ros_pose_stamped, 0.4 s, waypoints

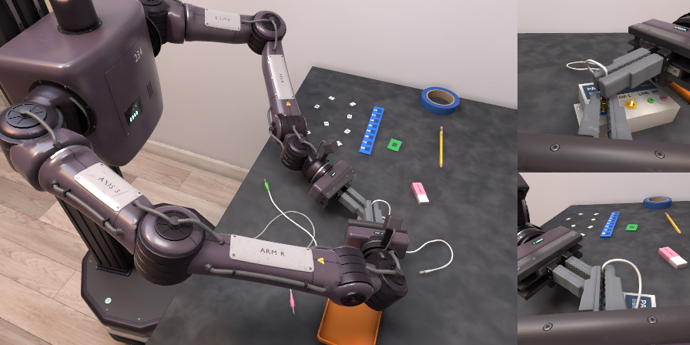R 667 -58 71, -6 97 -21, 100 6 0, 3. L 660 -52 45, 84 -50 -22, -51 -86 0, 8. Camera 546 -589 706, -16 66 -73, 97 23 0
right_pose: {position: {x: 0.6671, y: -0.0584, z: 0.0711}, orientation: {x: -0.535, y: -0.567, z: -0.430, w: 0.456}}
right_gripper: {position: 0.0033}
left_pose: {position: {x: 0.6604, y: -0.0522, z: 0.0450}, orientation: {x: 0.754, y: -0.206, z: 0.602, w: 0.164}}
left_gripper: {position: 0.0077}

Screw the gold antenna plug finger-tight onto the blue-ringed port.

right_pose: {position: {x: 0.6682, y: -0.0591, z: 0.0717}, orientation: {x: -0.534, y: -0.566, z: -0.431, w: 0.456}}
right_gripper: {position: 0.0013}
left_pose: {position: {x: 0.6642, y: -0.0497, z: 0.0448}, orientation: {x: 0.656, y: -0.423, z: 0.526, w: 0.337}}
left_gripper: {position: 0.0000}
